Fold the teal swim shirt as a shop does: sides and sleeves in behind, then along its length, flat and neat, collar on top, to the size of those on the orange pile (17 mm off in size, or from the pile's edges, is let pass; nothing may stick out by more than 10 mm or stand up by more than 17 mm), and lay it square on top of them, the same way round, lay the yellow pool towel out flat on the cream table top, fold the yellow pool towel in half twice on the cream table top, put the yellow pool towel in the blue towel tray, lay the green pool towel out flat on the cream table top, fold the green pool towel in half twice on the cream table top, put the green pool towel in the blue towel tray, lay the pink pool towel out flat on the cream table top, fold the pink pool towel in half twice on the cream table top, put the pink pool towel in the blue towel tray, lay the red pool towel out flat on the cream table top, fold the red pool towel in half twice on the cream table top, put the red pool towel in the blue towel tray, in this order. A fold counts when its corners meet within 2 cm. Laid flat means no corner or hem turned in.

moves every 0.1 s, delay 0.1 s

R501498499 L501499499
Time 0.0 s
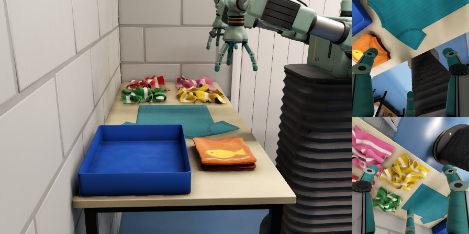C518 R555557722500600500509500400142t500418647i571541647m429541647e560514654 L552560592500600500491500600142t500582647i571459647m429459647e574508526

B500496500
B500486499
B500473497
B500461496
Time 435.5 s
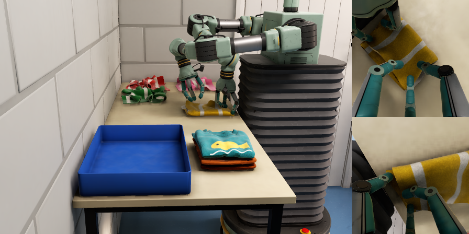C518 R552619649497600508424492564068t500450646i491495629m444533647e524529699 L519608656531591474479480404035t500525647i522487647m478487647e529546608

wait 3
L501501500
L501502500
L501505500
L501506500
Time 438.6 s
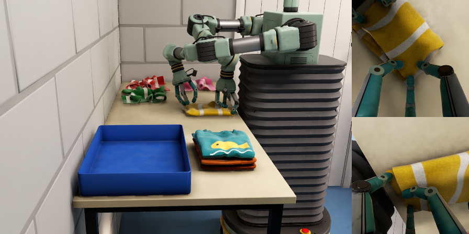C518 R552619649497600508424492564070t500450646i491495629m441534647e524529699 L512615663531591474479480404034t500525647i522487647m478488647e531548620

hold
L501499500
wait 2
L502500499
L502501498
L502502498
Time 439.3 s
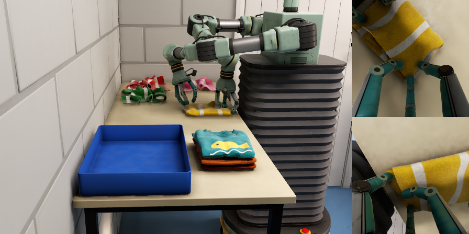C518 R552619649497600508424492564070t500450646i491495629m441534647e524529699 L512615664531591474479480404034t500525647i522487647m478488647e531548621

L502503498
L501502500
L500501501
L498500503
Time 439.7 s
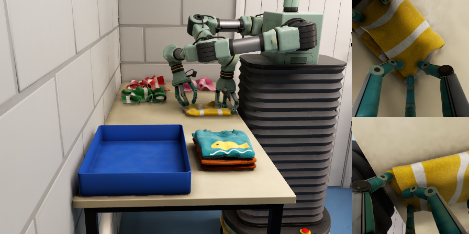C518 R552619649497600508424492564070t500450646i491495629m441534647e524529699 L512616663531592474479480404034t500525647i522487647m478488647e531549620

L497499504m500499500
L497499505
L497499505
hold
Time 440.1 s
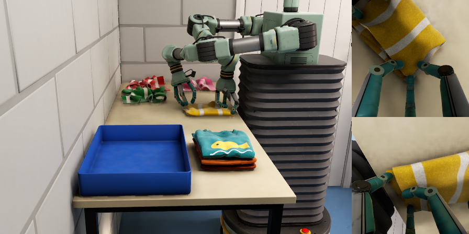C518 R552619649497600508424492564070t500450646i491495629m441534647e524529699 L510616665531591474479480404034t500525647i522487647m479488647e531549623

hold
Lm499499500
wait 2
R501495501t500498500i536521517m506496499 L501493500m499500500
R501491501t500502500i538522518m510495500 L502487500
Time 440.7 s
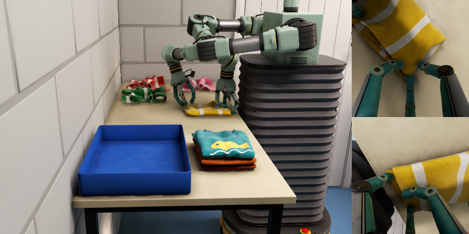C518 R552619649497600508424492564070t500450646i491495629m441534647e524529699 L510616665531591474479480404035t500525647i522487647m479487647e532549624

R501485501500499500500t500502500m510494500 L502480499
R501480500m511494500 L502476499
R500476500t500502500m510494500 L502474499
R501475501t500506500m510494500 L502474499501501501500
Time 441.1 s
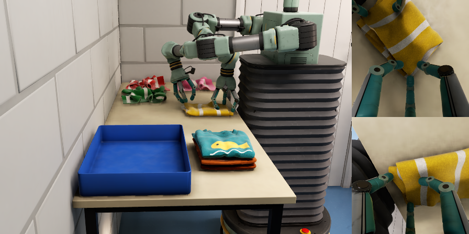C518 R552616650497600508424492564075t500451646i526515647m451528647e524526699 L510612665531592474479480404035t500525647i522487647m478487647e531546623

R501473503499500500500t500512500m510494500 L503473498502502502500
R501472506t500512500m510494500 L504473498504504503500
R500472510498500499500t500510500m510494500 L505473497506506504500
R500472514498500499500t500505500m505497500 L506475497507508505500
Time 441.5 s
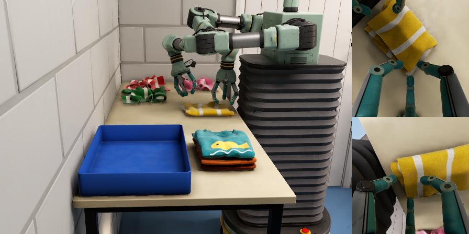C518 R552608650497600507423493564061t500461647i529517647m463521647e524520702 L510604665529593475478481404035t500525647i522487647m478487647e530540620

R499474517497500499500t500503500m505497500 L507477497508509506500
R500475518497500498500t500505499i493496498m507496498 L507480497509510507500e498497472
R499478519497500498500t500517495i479487491m522488492 L508484496510511507500e498502473
R500480519497500498500t500500501i501500500m501499500 L508487496510511507500
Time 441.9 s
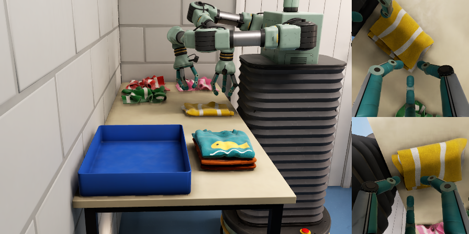C518 R552600655498600504423496564051t500467646i528516647m470517646e525514710 L512597664521596481470488406035t500525647i522487647m478487647e528537612

R500484517497500499500t500495501 L507490497509510506500
R500487515 L506492497508508505500
R500491510
R500495505499500500500t500499500 L503497499503503502500
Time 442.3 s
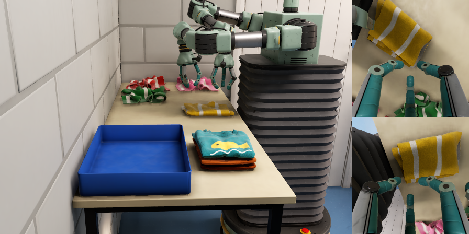C518 R551594661499600501423499564047t500468646i527515646m473515646e526511720 L513594664512599489460495409035t500525647i522487647m478487647e528538604

L502498499
hold
hold
hold
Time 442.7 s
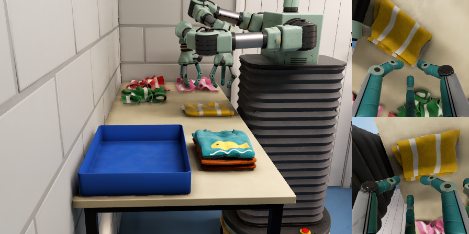C518 R551593662499600500423500564050t500467646i528516647m471516646e526511722 L514593664510599491457497410035t500525647i522487647m478487647e528539602

R501499497500502500500t500492500i508505500m492505500 L500498496500501501500
R500499494500503500500t500483500i515509500m485509500 L499497491501502501500
R500499490500505500500t500482500i516510500m484510500 L498496486502503502500
R499499488500505500500 L497495483502503502500
R499500486500507500500 L497494480503503503500
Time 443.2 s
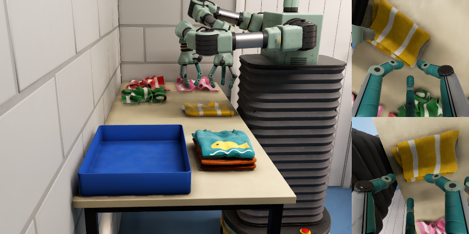C518 R551593661500600500425500566077t500453647i540523647m460523647e526511721 L513593662509599492456497410035t500525647i522487647m478487647e528538599

R498500485500508500500t500498500 L497493477503504503500
R498501484500509500500 L497493475503505503500
R498501482500509500500i501500500 L496492473503505503500
R498502481500510500500 L496493471503505503500
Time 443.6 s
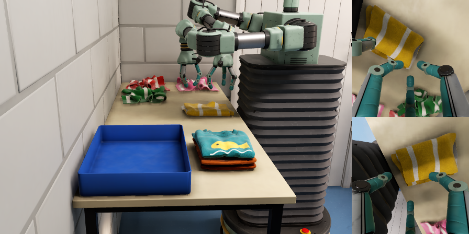C518 R550594656500600500431500572089t500447647i545526647m455526646e525512717 L512591655506600495452498412035t500525647i522487647m478487647e529538591

R497503481500510500500 L496493469503505503500
R497504481500511500500 L497494467503505503500
R497504482500511500500 L497494466503505503500
R497505482500512500500 L498495466502505502500
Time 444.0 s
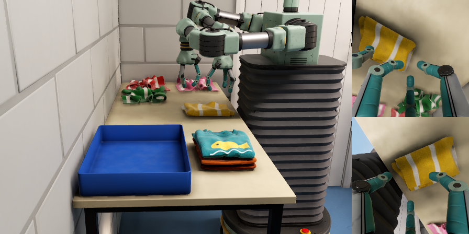C518 R549595650500600500439500579089t500447647i546526647m455526646e525514712 L510589646502600498447500415035t500525647i522487647m478487647e531537581

R497505483500512501500 L499496465501505502500
R497506484500512501500 L499497465501504501500
R497506485500513501500 L500498464500504501500
R498507485500513500500 L500498465500503500500
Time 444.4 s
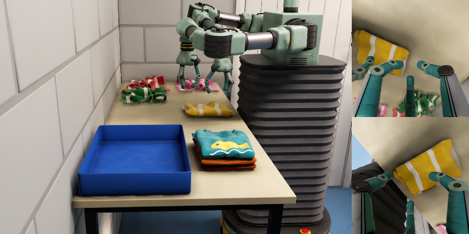C518 R547597645500600500450500587089t500447647i546526647m455526646e524517707 L509588634500600500443500418035t500525647i522487647m478487647e535536570

R498508486500513500500 L501498465500503500500
R498509487499512500500 L501498465500503500500
R498511489499512500500 L501499466500503500500
R497512490500511500500 L501499467500503500500
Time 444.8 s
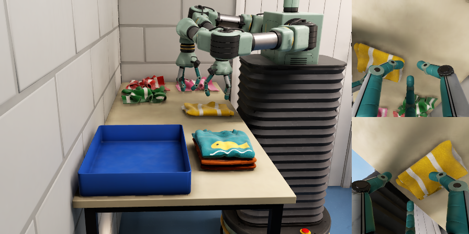C518 R546600640500600501463499593089t500447647i546526647m455526646e524520702 L508588623500600501440500420035t500525647i522487647m478487647e539535560

R497513491500511500500 L502499468499503500500
R498514492500510500500 L502498469
R499514493500510501500 L502498470500502500500
R499513493500510501500 L502498473500502500500
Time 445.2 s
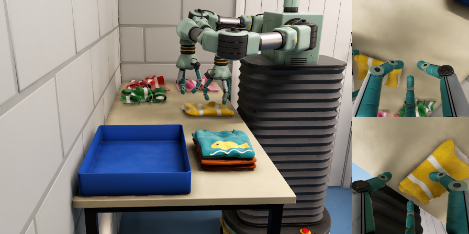C518 R545604636500600501474499597089t500447647i546526647m455526646e524524700 L509588612500600500438500422035t500525647i522487647m478487647e544534552

R499513494500509501500 L502499475
R499512495499508500500 L503499477
R499511497499507500500 L503499479
R499510498499506500500 L503498482500501500500
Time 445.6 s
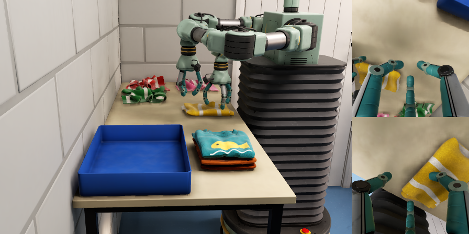C518 R545608634500600501484499599089t500447647i546526647m455526646e524528697 L509588603500600501436500423035t500525647i522487647m478487647e549534546

R499508498500505500500 L502498486
R500505499500504500500 L502498491
hold
hold
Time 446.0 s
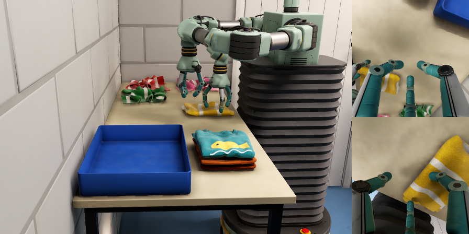C518 R544612633500600500490500600089t500447647i546526647m455526646e524531697 L509588598500600501436500423035t500525647i522487647m478487647e552533542

hold
L501499501
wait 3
R501498501
L501498502
R501498502
hold
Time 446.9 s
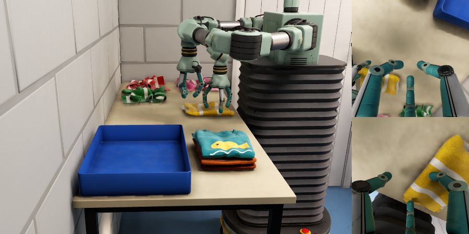C518 R544612633500600500491500600089t500447647i546526647m455526646e524531697 L509588598500600501436500423035t500525647i522487647m478487647e552533542

hold
hold
R501502501
R501505501 L501499501
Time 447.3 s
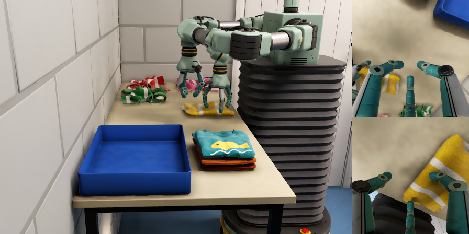C518 R544612633500600500491500600089t500447647i546526647m455526646e524531697 L509588598500600501436500423035t500525647i522487647m478487647e552533542

R501509501
R501511501
R501511501
R501510501
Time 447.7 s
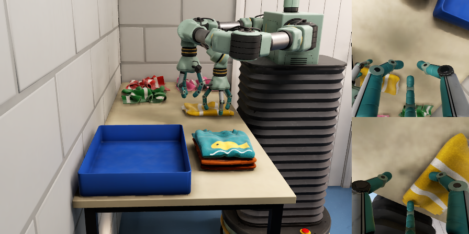C518 R544615633500600500491500600089t500447647i546526647m455526646e524533697 L509588598500600501436500423035t500525647i522487647m478487647e552533542

R501507502
hold
R501501504
R500500506
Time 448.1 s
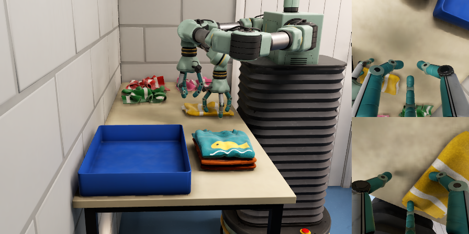C518 R544617633500600500491500600089t500447647i546526647m455526646e524535696 L509588598500600501436500423035t500525647i522487647m478487647e552533542

R500500509
R500499510
R500499509
R500499508m499500500
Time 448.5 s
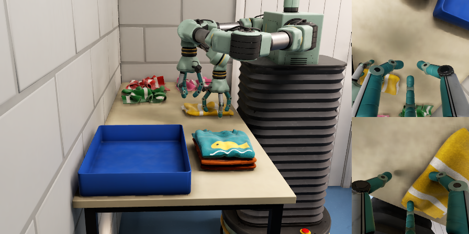C518 R544618636500600500491500600089t500447647i546526647m455526646e524535698 L509588598500600501436500423035t500525647i522487647m478487647e552533542

Ri500501500
hold
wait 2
R501498503m500501500
R501497506
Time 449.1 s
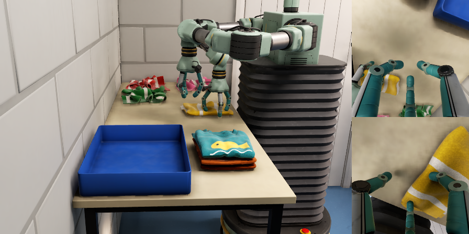C518 R544618637500600500491500600090t500447647i546526647m454526646e524535700 L509588598500600501436500423035t500525647i522487647m478487647e552533542

R500497508
R500497510
R500498511
R500498512
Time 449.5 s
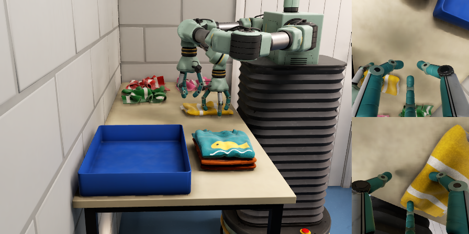C518 R543617639500600500491500600090t500447647i546526647m454526646e524535702 L509588598500600501436500423035t500525647i522487647m478487647e552533542

R500499514
R500499515
R500499517
R500498518
